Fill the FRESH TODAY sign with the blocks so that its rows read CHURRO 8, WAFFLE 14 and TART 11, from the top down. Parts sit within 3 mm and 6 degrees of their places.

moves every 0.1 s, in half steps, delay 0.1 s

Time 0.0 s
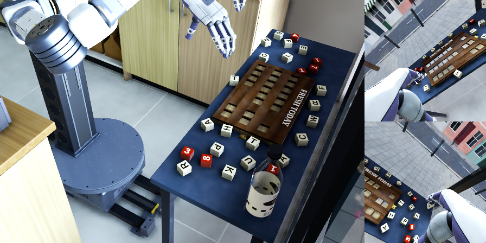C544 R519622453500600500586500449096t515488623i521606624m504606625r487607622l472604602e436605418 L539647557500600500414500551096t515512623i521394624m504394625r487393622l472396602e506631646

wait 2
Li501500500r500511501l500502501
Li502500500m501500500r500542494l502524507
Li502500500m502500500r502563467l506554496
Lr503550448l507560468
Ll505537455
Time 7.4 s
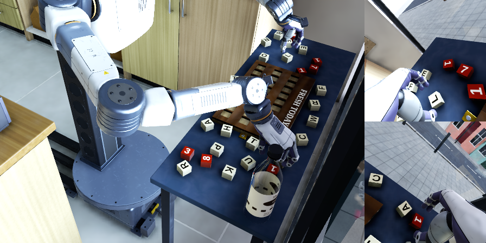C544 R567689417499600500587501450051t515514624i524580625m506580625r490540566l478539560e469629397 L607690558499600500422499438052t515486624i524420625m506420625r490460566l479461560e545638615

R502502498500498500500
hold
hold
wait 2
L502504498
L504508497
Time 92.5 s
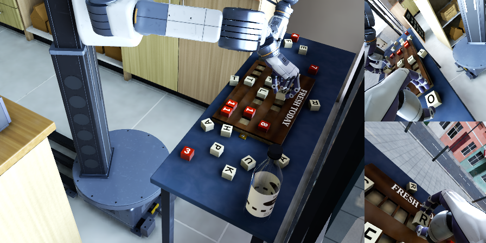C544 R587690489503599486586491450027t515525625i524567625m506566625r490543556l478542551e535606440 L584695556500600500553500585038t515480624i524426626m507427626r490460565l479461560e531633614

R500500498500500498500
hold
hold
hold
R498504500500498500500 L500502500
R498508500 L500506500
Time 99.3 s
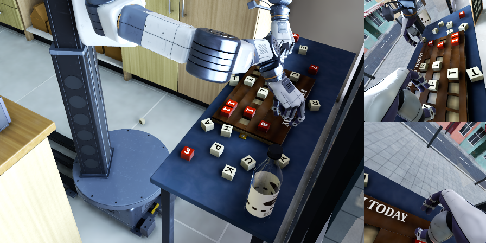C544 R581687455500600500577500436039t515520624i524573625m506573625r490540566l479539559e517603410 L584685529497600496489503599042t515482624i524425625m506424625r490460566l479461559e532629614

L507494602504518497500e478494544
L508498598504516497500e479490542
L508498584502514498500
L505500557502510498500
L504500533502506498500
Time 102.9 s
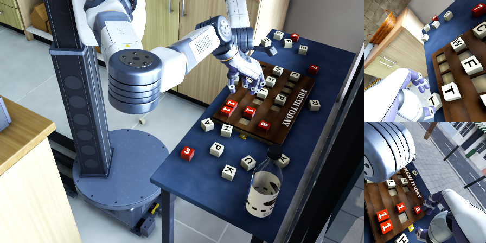C544 R547665460500600500600500507039t515520624i524573625m506573625r490540566l479539559e480603387 L552694519490599503477501403037t515479625i524427625m506427626r490460566l479461560e539627572

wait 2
L500500500
L500502500
L500508498500500498500
L500512498
L500514498
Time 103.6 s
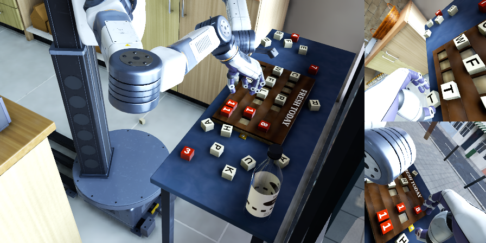C544 R546665460500600500600500507039t515520624i524573625m506573625r490540566l479539559e480603387 L551695519490599502481500402037t515479625i524427625m506427626r490460566l479461560e539629571

L500512500
L500512500
L500512500e496516501
L500512500e496518501
L500510500e496516503
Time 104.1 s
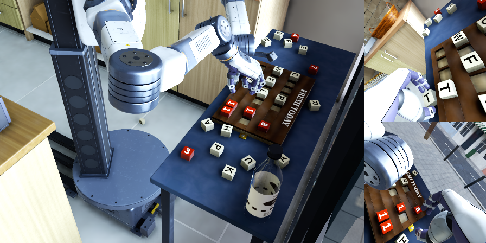C544 R547665460500600500600500507039t515520624i524573625m506573625r490540566l479539559e480603387 L551698519490599502481500402037t515479625i524427625m506427626r490460566l479461560e538631570

Le498508502
hold
hold
Lt500493500i500505500m500505500
hold
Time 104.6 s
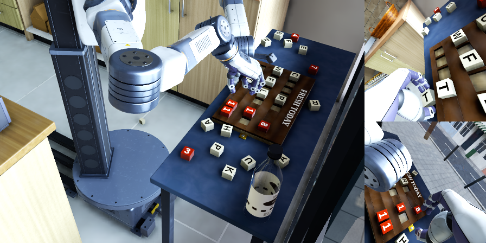C544 R546665460500600500600500507039t515520624i524573625m506573625r490540566l479539559e480603387 L551700519490599502481500402037t515479625i524427625m506427626r490460566l479461560e538633570

Li500505500m500506500
Lt500497499i500501500m500501499
Lt501490497i499504499m500504498r500500498l500500498
Lt501483495i499507498m500507497r500500497l501500497
L500496500t501483495i499508498m500508497r500500497
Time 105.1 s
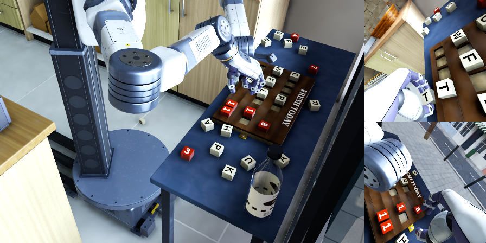C544 R547665460500600500600500507039t515520624i524573625m506573625r490540566l479539559e480603387 L551700519490599502481500402027t515473624i523431625m506431625r490460565l478461559e538633570

L500484500t501483495i499509498m499509497r500500497l501499497e504486502
L500468502r500500497e508470503
L500452502500502500500r500500497l501500498e512450503
L501444506500510500500r500500497l500500498e513436512
R498500498500506500500 L502448516500524498500e512426514
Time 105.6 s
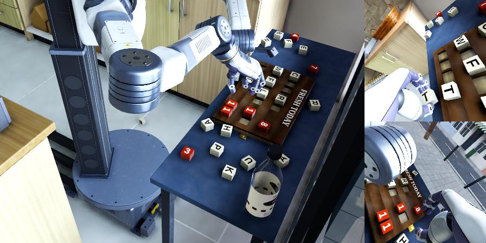C544 R547665460500600500600500507039t515520624i524573625m506573625r490540566l479539559e480603387 L551693519490600502480500402025t515472624i523431625m506432625r490460561l479460555e539628571

R497502494500518500500 L504462529502540498500m500508498r500499497l500500498e509414523
R492508487500538500500 L507480543502560496500e505412537
R486514480498558502500e536494515 L512494552500574496500t501484496i499508498l500499498
R483520476498574502500e552492521 L517502557500584496500
R481520475498584500500e565484528 L526498554501586494500t501485496m500507497r499499499e494468592
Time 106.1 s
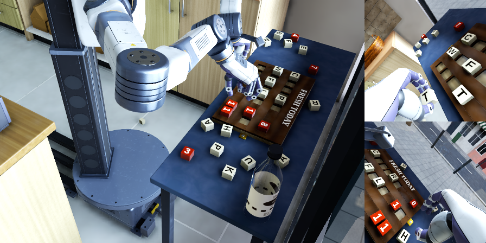C544 R544667457500600500597500477039t515520624i524573625m506573625r490540566l479539559e483603388 L553686528495600506438502421026t515472624i523431625m506432625r490459557l479460552e541609579

R477528475500588500500e568494533 L534500549499586494500t501486496i500507498l500499499
R475532475500590500500e572502539 L543500542497586494500t501487496r500499499
R472534478498592502500e573508541 L551500531497586494500m500506498r500499499
R470534484498590502500e567512541 L554502519497584494500t501486496
R467534492498590502500e561516540 L559506509495584495500t501484496m500507498
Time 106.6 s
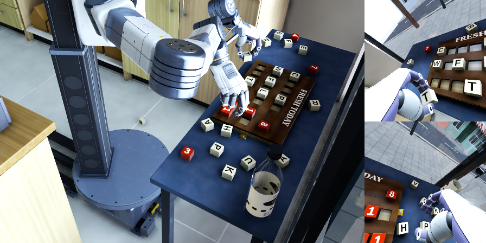C544 R538674451500600501555500416039t515520624i524574625m506573625r490540566l479539559e499602396 L564686538505600505401506484026t515473624i524432625m506432625r490458556l478459551e537600603

R466534498500590502500e555508541 L560508504495582495500t502483495i499508498m499508498
R467534508500590502500e551508541 L553512499494574497500e474516559
R468532514500590502500e547500542 L545512496494560497500e480522544
R471532521500590500500e539504539 L533512496494540497500
R475532523500592500500e527514526 L521506497496522500500
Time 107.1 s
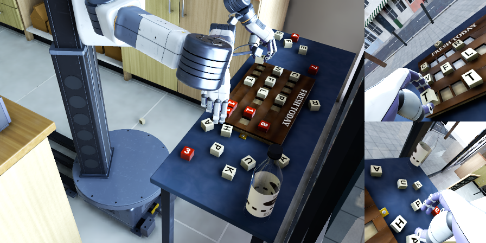C544 R530683452500600500481500402039t515520624i524574625m506573625r490540566l479539559e512604405 L576689538509600497411509544025t515472624i524432625m506432625r490457556l478459551e531600619

R475538525500590500500e518528516 L508504497498508500500
R479540526500586500500 Lt501484495i499507498m500507497
R483538524500576500500
R487534523502564500500
R490526513502542500500 L500498500500500500500
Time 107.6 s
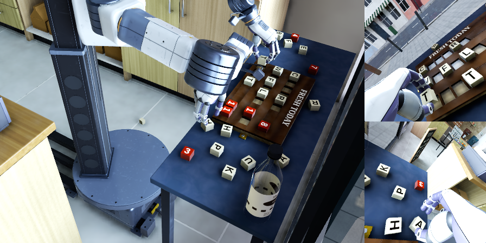C544 R525692459500600500421500439039t515520624i524574625m506573625r490540566l479539559e517610409 L578690538509600495414510550025t515472624i524431625m506431625r490457556l478459551e531601620

R495516507502524500500 Lt502482495i499509498m500509497
hold
R500502502500502500500
hold
hold
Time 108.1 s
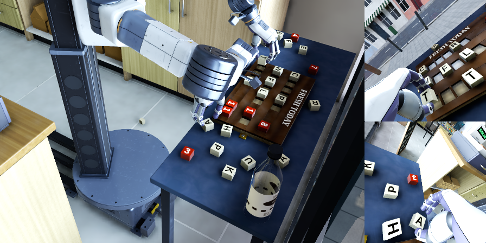C544 R524695460500600500412500452039t515520624i524574625m506573625r490540566l479539559e516613409 L578689538509600495414510550025t515472624i524432625m507432625r490457556l478459551e531601620

hold
L500504500t501483495m499508497
R498504500 L500510502
R498506500 L500512502
R500508500 L500512502
R500506500 L498512502500500498500
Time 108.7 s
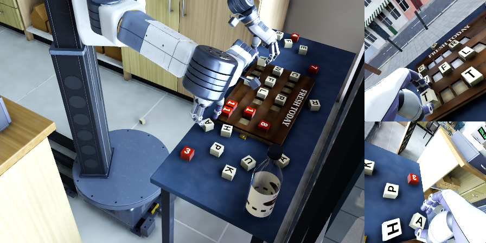C544 R523696460500600500412500452039t515520624i524574625m506573625r490540566l479539559e516614409 L578691538509600495414510550025t515472624i524432625m506432625r490457556l478459551e531602620

R500506500500498500500 L498514502
R500506500 L498512502
R500510500 L500512502
R500512500 L500512502
R500510500 L500510504
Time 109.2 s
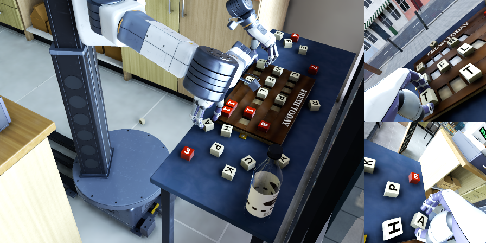C544 R523698460500600500413500451039t515520624i524574625m506573625r490540566l479539559e516615409 L578694538510599496414511550025t515472624i524432625m506432625r490457556l478459551e531605621

R500508500 L499504508
R500506500 L500502504508498501500
R500506500 L500504498518498504500e513494475
R500506500 L501508494520500504500
L501512494516500504500
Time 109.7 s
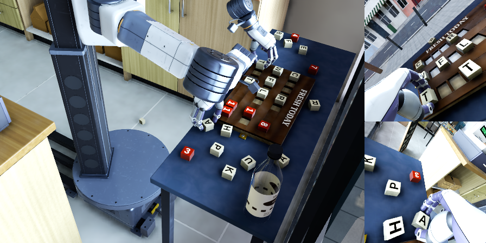C544 R524699460500600500413500451039t515520624i524574625m506573625r490540566l479539559e517616410 L578695539508600503414506550025t515472624i524431625m506431625r490457556l478459551e532605619

L502510496510500503500
L502506496506500503500
L500502498
hold
hold
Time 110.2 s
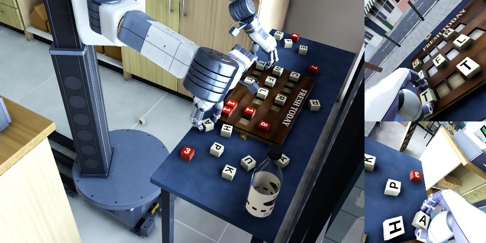C544 R523700460500600500413500451039t515520624i524574625m506573625r490540566l479539559e517616410 L578697538506599509414501550025t515472624i524432625m506431625r490457556l478459551e534604614

Rt500505500i500495500m500495500 Lt501486496i499507498m500507498
Lt501495499i500503500m500503500
Rt500505500i500495500m500495500 Lt500501500i500499500m500499500
Rt500504500i500496500m500496500 Lt500503500i500497500m500497500
Rt500503499i500498499m500498499 Lt500503500i500495500m500495500
Rt501511498i499495499m500495498r500500498l500500498
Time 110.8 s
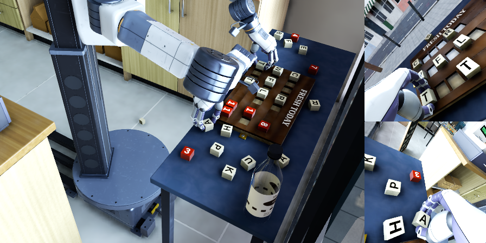C544 R523700460500600500413500451029t515525625i524568626m506568626r490540566l479539559e517616410 L578697538506599509414501550029t515474624i524431625m506430625r490457556l478459551e534604614

Rt501518495i499492498m500492497r500500497 Lt500502500m500499500
Rt501519495i499491498m500492497r500500497l501500497 Lt500502500
Ri499490498m500490497r500500497 Li500497501
R500488500r500500497l501501498 L500494500m500501500
R500472500t502516496i499491498m499491497r500500497l500500498 L502482500i500496501
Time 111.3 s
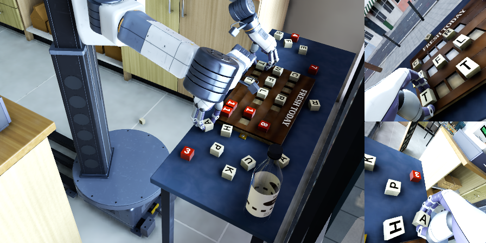C544 R523700460500600500413500451026t515527624i524567625m507567625r490540562l479539556e517616410 L578697538506599509414501550034t514477624i523429625m506427625r490457556l478459551e534604614

R504452500500498500500t502515496i499492498m499492497r500500497l500500498 L504466502t500502500i500499500r500501501l500501501
R506442503500494500500t501513497i499494498m499493498l500500498 L505454507i500501500m500499500r500503503
R519442506500478502500t501511497m500494498r500501497l500501498 L516454520r500502506l500501504
R532456514500458502500l500501498 L530466536498498502500e482490532
R554474523500436502500t501510498i500495499m500495498l500501498e542476550 L547482560t501501500r500500503l501501506e476504543
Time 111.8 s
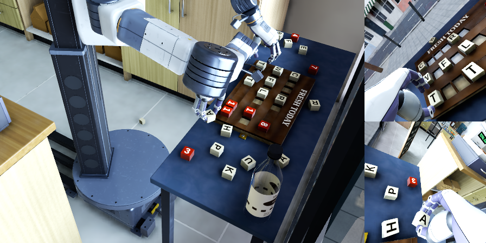C544 R525689461500600500416500446026t515526624i524567625m506567625r490540558l479540553e516611409 L579689540506599509414501550037t514479624i523426626m506427625r490460559l478460552e532599616

R566492533500420504500t501512497i500494499m500494498r500501499e552468569 L561494576496496503500r500500502
R576498538500414504500t501513497l500501499e553460579 L568498587496496501500r500500502l501501504e477514541
R577500542498412504500r499501499e545466576 L571500590496496501500r500500502e479516538
R575500544498416502500r499501499e536478567 L569502591496498501500r500500502e480524534
R575500548498418502500 L573500592496498501500r500500502e485526526
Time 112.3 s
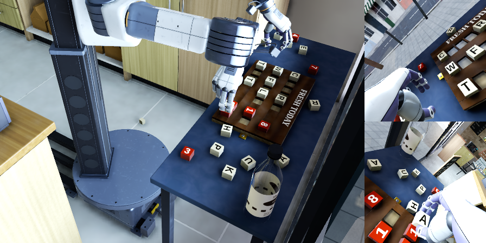C544 R541685468497600499466498406026t515526624i524567626m507567625r490542556l478542551e528603425 L593686558504600506412500548038t515479624i523427626m506427625r490460564l479461559e527601626

R572500549498426502500 L571502592496496501500
R570500555498428502500t501511497r500501500 L571504592496496501500
R565502559498434502500 L569512591496496501500
R563500560496438501500 L567524589496498503500
R563500562496442500500 L564530581498498502500
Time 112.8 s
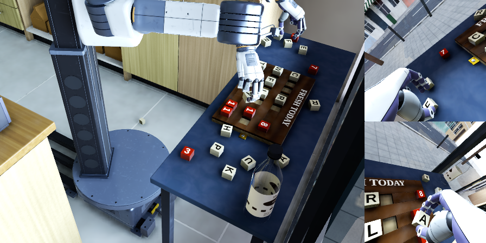C544 R559686481496600494529496404026t515526624i524567626m507567625r490543556l478542551e534600438 L612687580502600502411501545038t515479624i523427626m506427625r490460566l479461560e525608631

R558500564498448500500t501513497i499494498e511502538 L554532567498498502500
R554502567498452500500 L538528547
R552500571498456500500 L523522529
R549500573496460500500t502514497m499493498 L510512513
R545502574498466500500t502515496i499493498e510518548
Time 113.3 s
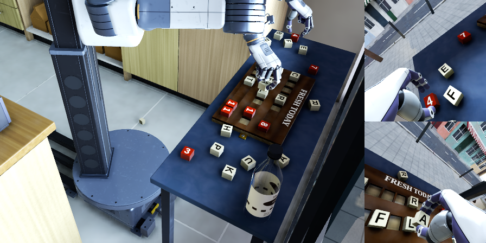C544 R574686497499599490568493427026t515526624i524567625m507567625r490543556l478542551e537600450 L623694595499600500410499544038t515479624i523427626m506427625r490460566l479461560e527621626

R541508576498470498500e510524552
R539512575498474498500e507524553
R534514569496480498500
R526516562498486500500 L500500500
R519514545498492500500
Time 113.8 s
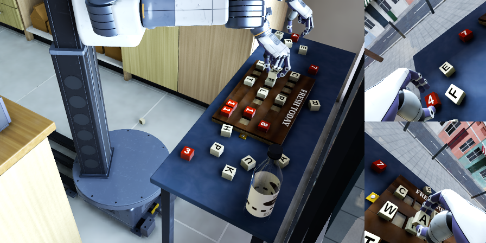C544 R585687515502599487584491446026t516526624i524567625m506566625r490543556l478542551e539605464 L624695595500600500410500544038t515479624i523427626m506427625r490460566l479461560e527621626

R511510526500496498500
R503506508500498498500
hold
R500500500
hold
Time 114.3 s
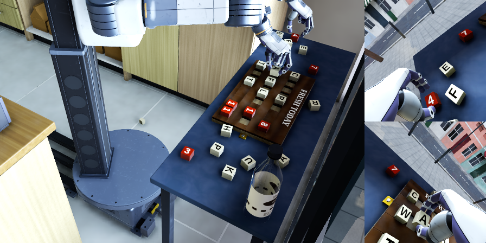C544 R587690521503599486586490450026t516526624i524567625m506566625r490543556l478542551e540607470 L624695595500600500410500544038t515479624i523427626m506427625r490460566l479461560e527621626

hold
R500502500 L500502500
R500506500 L500504500
R500512500498498502500 L500506500500502500500
R500514500 L500508500
R500514502498498504500 L500508502498504500500
R500512502t500514496m500493497 L500508500
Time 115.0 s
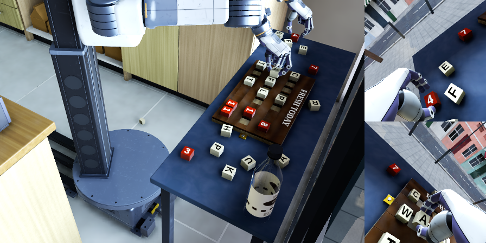C544 R587691521503599485587490451026t516526624i524567625m506566625r490543556l478542551e540608470 L624696596500600500410500545038t515479624i523427626m506427625r490460566l479461560e527622625

R500512502 L500508502
R500512502 L500510500
R500510504 L500510500
R499504508t501516496 L500510500
R498502504506500501500t501517496i499492498m500492497 L500506500
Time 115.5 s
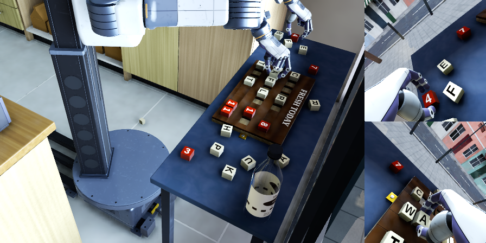C544 R587694522502599485587491451026t515526624i524566625m506566625r490543556l478542551e540610472 L624698596500600499411500546038t515479624i523427626m506427625r490460566l479461560e527624625

R500504498516500504500 L500506500
R501508492520500504500
R501510492518500504500 L500504500
R501510494512500503500t502515496
hold
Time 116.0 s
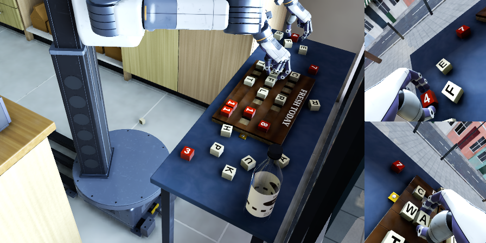C544 R587696522499600496587498451026t515526624i524567625m507567625r490543556l478542551e540611466 L624700595500600499411500546038t515479624i523427626m506427625r490460566l479461560e528625624

R500502498i499493499m499493498
Rt501514497
hold
Rt501512497i499494498m500494498 Lt500499500i500503500m500502500
Rt500506499i499497499m500497499 Lt500496500i500506500m500505500
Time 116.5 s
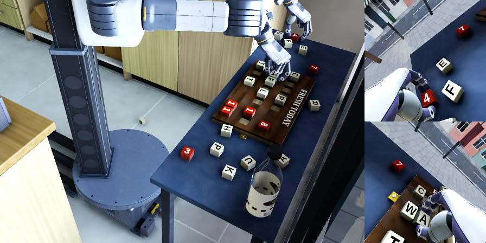C544 R587696522499600498587500451026t515526624i524566626m506566625r490543556l478542551e540611464 L624700596500600499411500546038t515479624i523427626m506427625r490460566l479461560e528625624

Rt500500499i500501500m500501500
Rt500498500i500503500m500503500 Lt500496500i500505499m500505500
Rt500496500i500505500m500505500 Lt500497500
Rt500495500i500506500m500506500r500499502l500499501 Lt500499500i500502500m500501500
Rt500497500i500504500m500504500r500500504l500500503 Lt500492498i500504499m500503498r500500499l500500499
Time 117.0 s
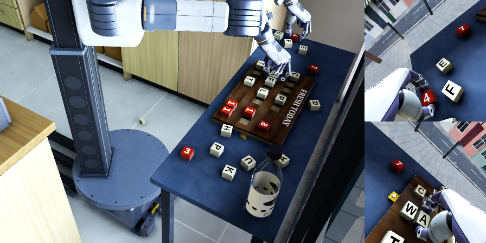C544 R587697521498600498587500451032t515523624i524570625m506570625r490543556l478542551e540611464 L624700596500600499411500546028t515476624i524433625m506433625r490460566l479461560e528625624

Rr500499503l500499504 Lt501484496i499508498m500506497r500500497l500500497
Rr500498506l501498506 Lt502481495i499510497m500508497l501500497
R500492500r500498505 L500490500r500500497
R500480500r500500503l500500502 L500474500t502482495i499510497m499509497r500500497l501499497
R500466498r500500502l500500502 L498454498e499464512
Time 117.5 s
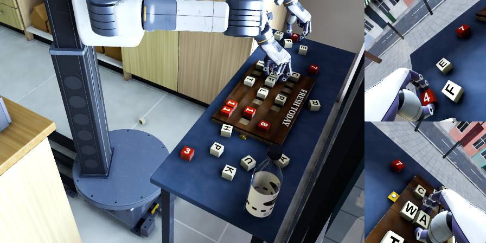C544 R587696521498600498587500451039t515520624i524573625m506573625r490541563l478539557e540611464 L624699596500600499411500546026t515474624i524434625m507433624r490460563l479461557e527625625

R499456494r500500502 L497438494r500500497l500500498
R499454478500502500500 L491438479r500499497l500500498
R495464457500504500500l501500501 L479450461
R495478431500506500500 L466470435498502500500
R491492408502510500500 L456486414m500508498r500499498l500499498
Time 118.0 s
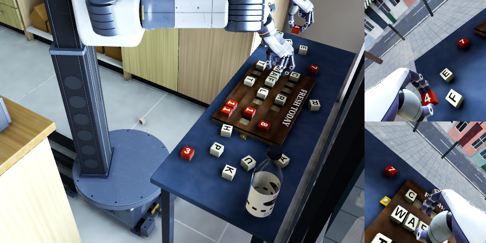C544 R587687517499600498586500450039t515520624i524573625m506573625r490541565l478539559e539605459 L622687592500600499411500546025t515474624i524434625m506434624r490459558l479460553e526615628

R489498392502512500500 L450498401496502500500e502462496
R488500386500512500500 L447500395
R488500384500512500500 L443500392496502500500t501484496m500509497r499499499l500499499
R488500386500512500500 L443500392t501488497i499508498
R488500384500514500500 L445500392496500500500t501490498i499504500m500508497r499498499e518474468
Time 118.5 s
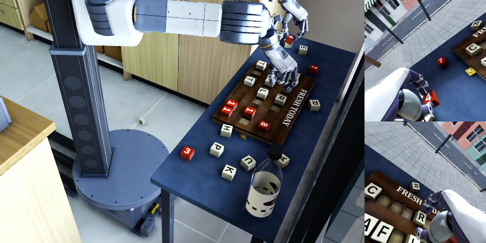C544 R584686492499600499581500442039t515520624i524573625m506573625r490541566l479539560e534601438 L609685568501600497412502547019t516470623i523439624m506433626r490458556l478459551e527606627

R488500386500512500500 L445500394496500500500t500494499i500498502
R488500384500512500500 L445500394496502501500t499497499i500496502m500508497r500499500
R488500384500512500500 L445498392496502501500t499499500i501495501m500506497
R488502384500514500500 L445500392496500500500t499501500m500505498r500500501l500500501e524508457
R488504386500512500500e439514426 L445502394496500500500t499502500i500499500r500501502l501501502
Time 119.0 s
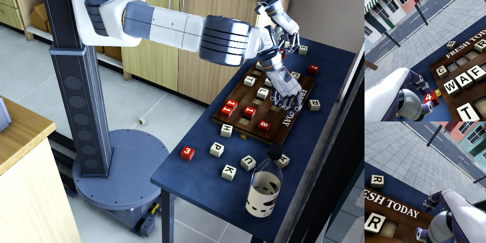C544 R581686463499600500575500433039t515520624i524573625m506573625r490541566l479539560e522600417 L595685542501600494412504548019t516470623i523439625m506433626r490457556l478458551e531603619

R488512384500512498500e438524432 L445500394t499501500m500503499r500501503l501501503
R488522386500512498500e437522438 L445500394496502500500r500501504l501501503
R489530396500512500500 L445500394t500497500i500501500m500503499r500501503l500501503
R491534410500510500500 L445502394496502500500t500496499
R494532433500508500500 L445500394
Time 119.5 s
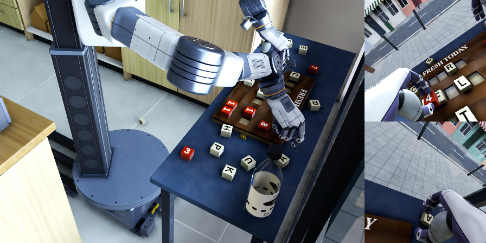C544 R577689435500600500567501426039t515520624i524573625m506573625r490541566l479539560e507604401 L581685515502600492413506549022t515473624i523438625m506435625r490458560l478460555e537607606

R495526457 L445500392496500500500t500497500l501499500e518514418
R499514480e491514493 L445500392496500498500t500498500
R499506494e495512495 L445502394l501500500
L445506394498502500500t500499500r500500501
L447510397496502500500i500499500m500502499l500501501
